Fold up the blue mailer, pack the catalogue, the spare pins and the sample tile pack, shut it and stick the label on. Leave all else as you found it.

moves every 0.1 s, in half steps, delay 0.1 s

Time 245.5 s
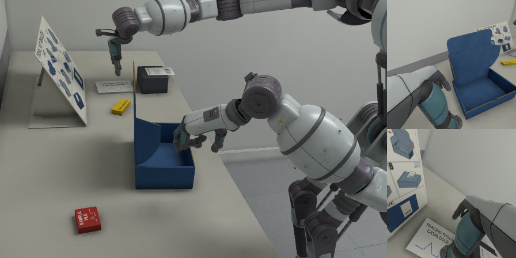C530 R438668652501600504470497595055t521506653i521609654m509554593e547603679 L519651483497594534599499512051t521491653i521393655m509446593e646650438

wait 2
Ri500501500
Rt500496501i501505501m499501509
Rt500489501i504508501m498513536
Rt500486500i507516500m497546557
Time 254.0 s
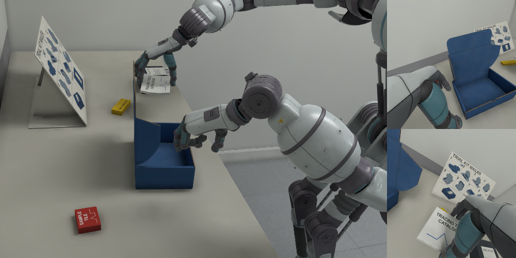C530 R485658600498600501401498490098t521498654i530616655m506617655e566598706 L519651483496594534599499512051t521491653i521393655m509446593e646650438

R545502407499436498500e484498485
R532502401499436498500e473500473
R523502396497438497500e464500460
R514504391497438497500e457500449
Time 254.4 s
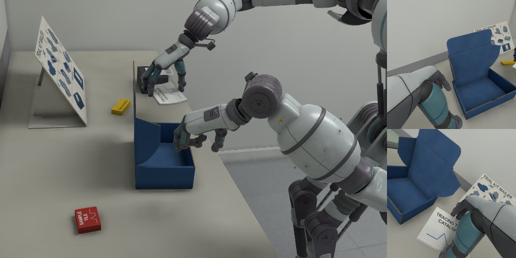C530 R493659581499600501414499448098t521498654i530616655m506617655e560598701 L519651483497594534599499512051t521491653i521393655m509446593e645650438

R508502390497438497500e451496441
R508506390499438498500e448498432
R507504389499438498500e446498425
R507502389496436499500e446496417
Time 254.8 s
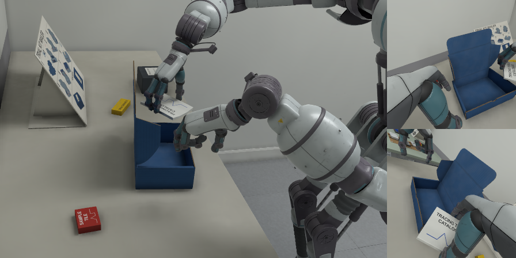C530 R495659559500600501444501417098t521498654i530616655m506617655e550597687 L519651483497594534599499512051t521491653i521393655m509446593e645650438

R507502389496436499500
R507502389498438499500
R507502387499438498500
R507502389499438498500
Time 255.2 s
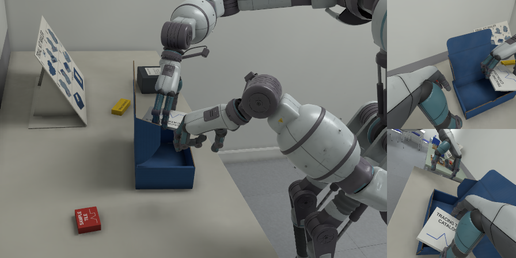C530 R496660536500600500486500401098t521498654i530616655m506617655e540598667 L519651483497594534599499512051t521491653i521393655m509446593e645650438

R506502397498442499500
R504502432498464499500e480506421
hold
hold
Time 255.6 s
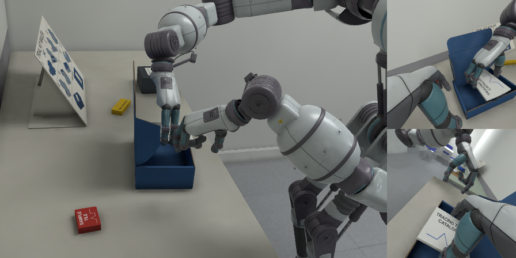C530 R497660521501600500513500401098t521498654i530616655m506617655e535599650 L519651482497594534599499512051t521491653i521393655m509446593e646650438

hold
hold
R501500498
hold
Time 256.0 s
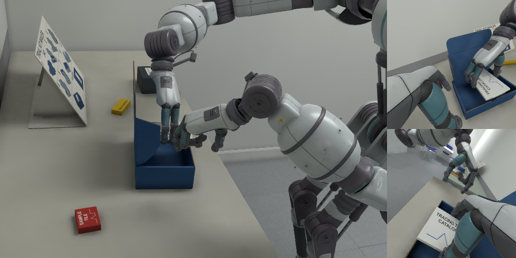C530 R497660522501600500513499401098t521498654i530616655m506617655e535599651 L519651483497594534599499512051t521491653i521393655m509446593e646650438

R501500498
hold
hold
hold
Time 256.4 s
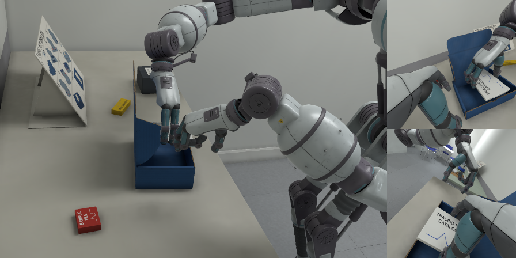C530 R497660522501600500513499401098t521498654i530616655m506617655e535600651 L519651483497594534599499512051t521491653i521393655m509446593e646650438

hold
R485514500502498501500
R473530500
R477552499
R490566499499500502500
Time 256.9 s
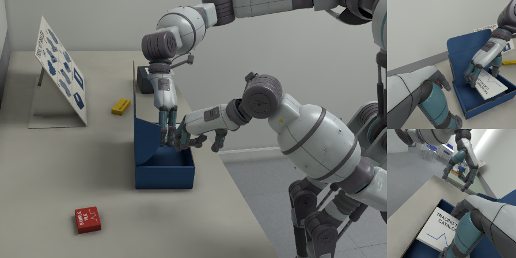C530 R495663522501600500514500401098t521498654i530616655m506617655e535601649 L519651483497594534599499512051t521491653i521393655m509446593e646650438

R500576500e511534493
R499572502e509530492
R500560500
R498546499
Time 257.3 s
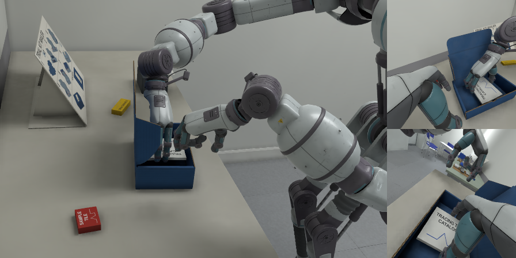C530 R493679522500600500514500401098t521498654i530616655m506617655e537609646 L519651483497594534599499512051t521491653i521393655m509446593e646650438

R496534499
R496528501
R496516501
hold
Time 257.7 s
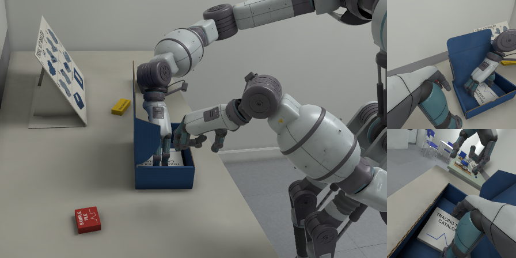C530 R493686522500600500514500401099t521497653i530617655m506617655e538612644 L519651483497594534599499512051t521491653i521393655m509446593e646650438

hold
R500502500
Rt500508501i500494500m500497500
Rt500503500i500498500m500499500
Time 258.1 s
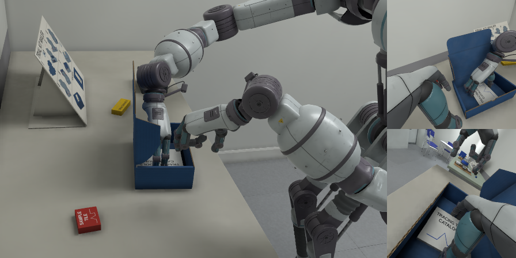C530 R492686522500600500514500401099t521497653i530617655m506617655e538612644 L519651483497594534599499512051t521491653i521393655m509446593e646650438

Rt500499500i500501500m500501500
hold
Ri500501500m500501500
Rt500499500i500501500m500502500
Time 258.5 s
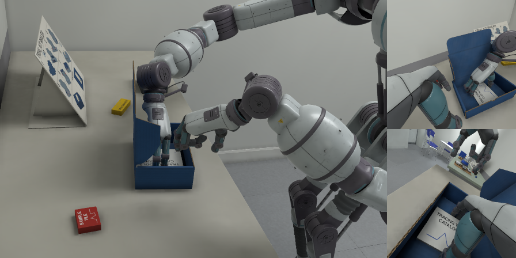C530 R492686522500600500514500401103t521495653i530618655m506618654e538612645 L519651483497594534599499512051t521491653i521393655m509446593e646650438

Rt500497500i500503500m500504500
Rt500494500i500503501m500510500
Rt500493499i500508500m500513500
Rm500512499
Ri500505498m500508499
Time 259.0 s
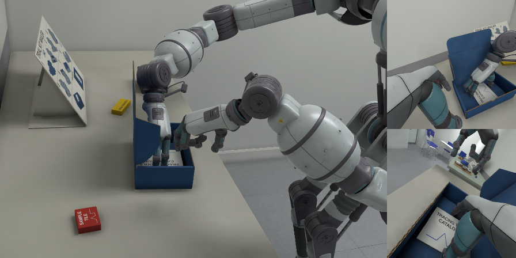C530 R492686522500600500513500401119t521488652i530626655m506630655e538612644 L519651483497594534599499512051t521491653i521393655m509446593e646650438

Rm501500500
Rm500496501
R500498500
R500496500
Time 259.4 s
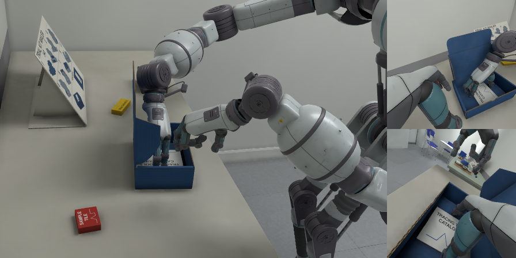C530 R492686522500600500514500401119t521487652i530624655m506631654e538612644 L519651483497594534599499512051t521491653i521393655m509446593e646650438

R500486500
R500472500
R500442500e489468509
R500416500e483454514
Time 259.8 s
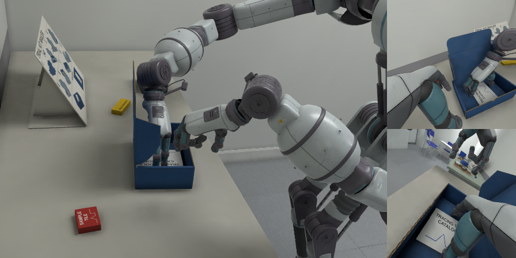C530 R492682522500600500513500401119t521487652i530623655m506630655e537609646 L519651483497594534599499512051t521491653i521393655m509446593e646650438

R498398499e481448513
R501408498e484456510
R500440500
R500476500
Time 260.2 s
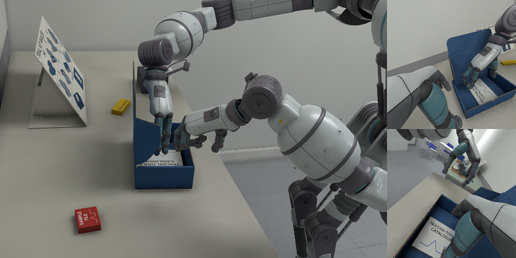C530 R492663522499600500514500401119t521487652i530623655m506630655e534600648 L519651483497594534599499512051t521491653i521393655m509446593e646650438

hold
hold
hold
hold
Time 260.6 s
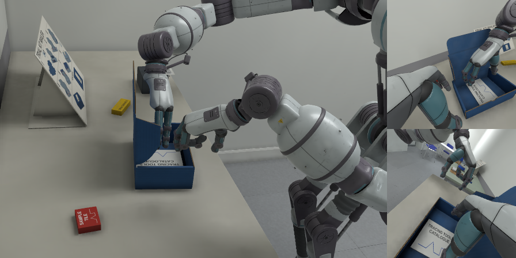C530 R492662522500600500514500401119t521487652i530623655m506630655e534600648 L519651483497594534599499512051t521491653i521393655m509446593e646650438

R501500502
hold
hold
hold
R499498546500524500500t500505501i500503499m500499500
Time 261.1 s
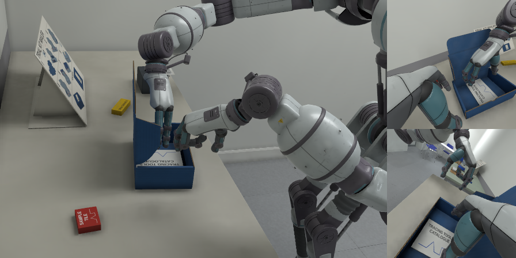C530 R492662522500600500514500401119t521487652i530623655m506630655e534600648 L519651483497594534599499512051t521491653i521393655m509446593e646650438

R499494592500546500500t500509501i500499499m500495500
R498490623500558500500t500511501i500496499m500492500e538476637
R503488622500558500500t500511500i500494499m500490500e543474626
R500490617500560500500t500511500m500489500e548478617
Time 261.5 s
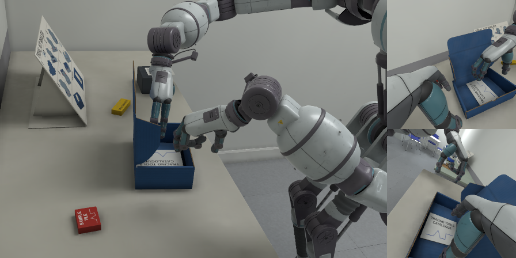C530 R492661537500600501488501401107t521496653i530620656m506625655e539598666 L519651483497594534599499512051t521491653i521393655m509446593e646650438

R501494613500560500500t500511500i500495499m500489500
R499494613500558500500t500505500i500493500m500489500
R497490614500558500500t500505500i500490500m500495500
R490492614500560500500i500496500m500495500
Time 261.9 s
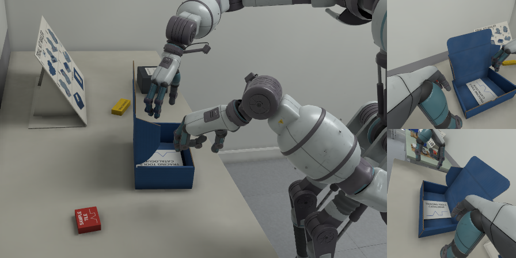C530 R492659563500600500444500417082t521508653i530611655m506610655e553595693 L519651483496594534599499512051t521491653i521393655m509446593e646650438

R481496609502562501500i500497500m500496500e548494563
R461500599502562501500i500501500m500498500e535496542
R443504585502564501500t500505500i500497500m500498500e519502520
R424512571502564501500t500501500i500498500e501510498
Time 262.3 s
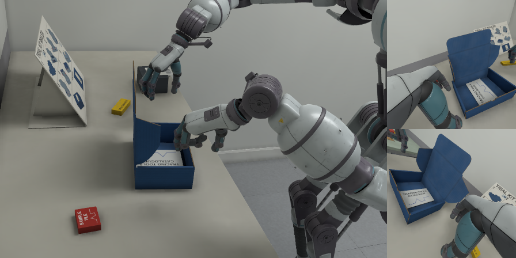C530 R487658585500600499414500449076t521510653i530607655m506607655e561594703 L519651483496594534599499512051t521491653i521393655m509446593e646650438

R409516560502562501500t500502500i500499500m500498500e484514476
R397518550502560501500t500498500i500500499m500499500e472518460
R392520545504558501500e464518447
R392522538504558501500e458520437
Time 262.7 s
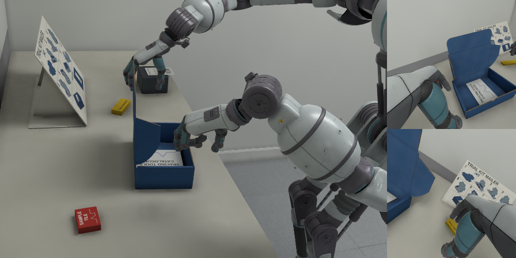C530 R468661597500600499401500490073t521512653i530606654m506605655e557597697 L519651483496594534599499512051t521491653i521393655m509446593e646650438

R397518536504554501500e458516437
R433512521502536501500i500500501
hold
hold
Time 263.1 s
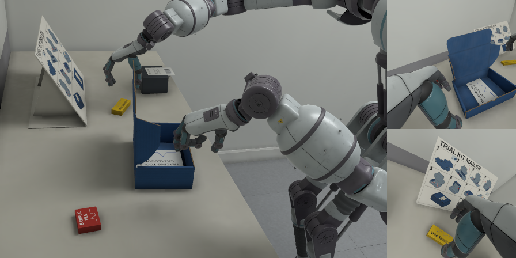C530 R451665604501600499402501521074t521511653i530606654m506605655e551600689 L519651483497594534599499512051t521491653i521393655m509446593e645650438

hold
hold
hold
R497502497
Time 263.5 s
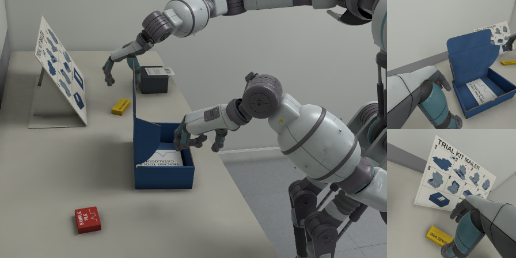C530 R452664604500600500402500521074t521511653i530606655m506605655e551600688 L519651483497594534599499512051t521491653i521393655m509446593e646650438

R497502497
hold
hold
hold
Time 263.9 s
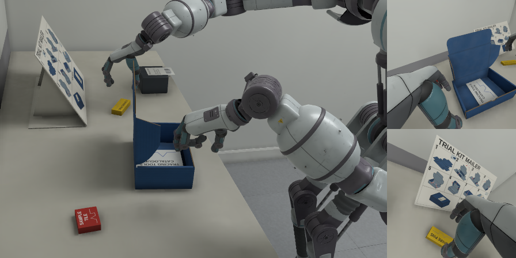C530 R451664603500600500402500521074t521511653i530606655m506605655e551600688 L519651483497594534599499512051t521491653i521393655m509446593e646650438

R497534503t500503500i500498500m500496500
R496566505499502502500t500505500i500496500m500495500
R498582506m500495500
R497570503t500504500i500496500m500495500e505524489
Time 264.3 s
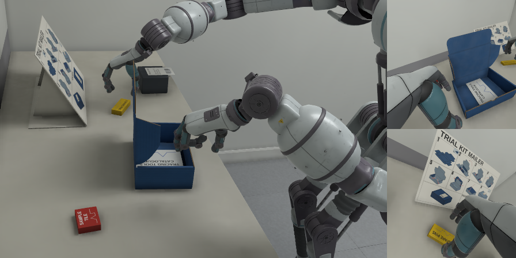C530 R451675604500600500402500522066t522515653i530602655m506601655e552605686 L519651483497594534599499512051t521491653i521393655m509446593e646650438

R498562501t500504500i500496500e502520488
R500556500t500499500i500501500m500499500e503520489
R502540501t500505499i500497499m500498499
Rt499500500i500498500m500500499
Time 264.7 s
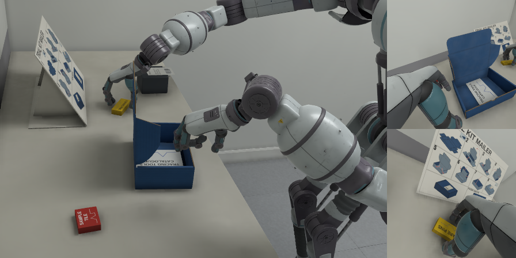C530 R451686604500600500402500522062t522517653i530601655m506598655e553609684 L519651483497594534599499512051t521491653i521393655m509446593e646650438

Rt500503500m500498500
Rt500499500i500499500m500501500
hold
Rm500501500
R500498500
R501498502
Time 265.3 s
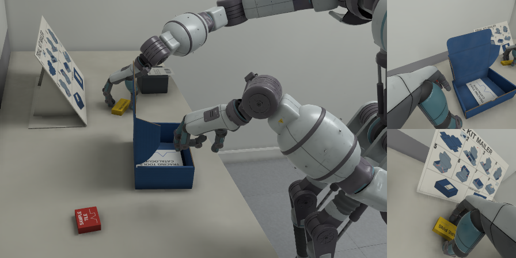C530 R450686604500600500402500522059t521518653i530598654m506598654e553609684 L519651483497594534599499512051t521491653i521393655m509446593e646650438

hold
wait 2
Rt500502500i500498500m500498500
Rt500505500i500495500m500495500
Rt500509500i500492500m500492500
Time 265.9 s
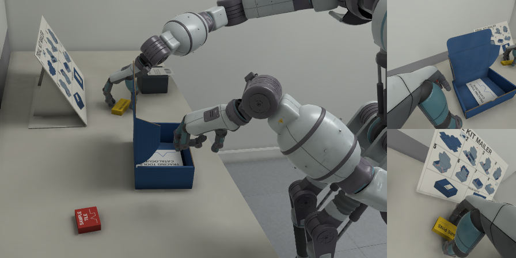C530 R451686604500600500402500522058t521519653i530597654m506597654e553609685 L519651483497594534599499512051t521491653i521393655m509446593e646650438

Rt500511500i500490500m500490500
Rt500510500i500489500m500489500
Rt500508500i500495500m500495500
Rt500498500i501500500m500500499
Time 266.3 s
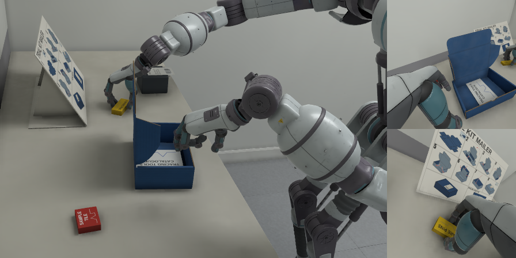C530 R451686604500600500402500522037t521529653i530586655m506586655e553609685 L519651483497594534599499512051t521491653i521393655m509446593e646650438

R500500500t500503499i500498499m500500499
Rt501507498i500495499m500498499
Rt501511498i499493499m500497500
Rm500497499
Rt501510498i500492498m500495499
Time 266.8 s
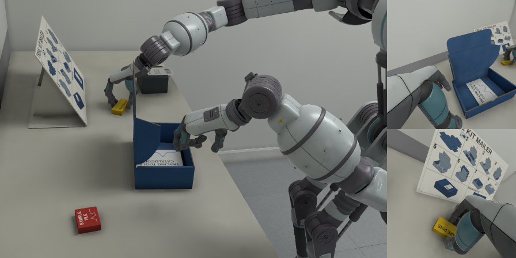C530 R451686604500600500402500522036t522530653i529586655m506586654e553609685 L519651483497594534599499512051t521491653i521393655m509446593e646650438

Rt501510498
hold
Rt500511498
R500496500
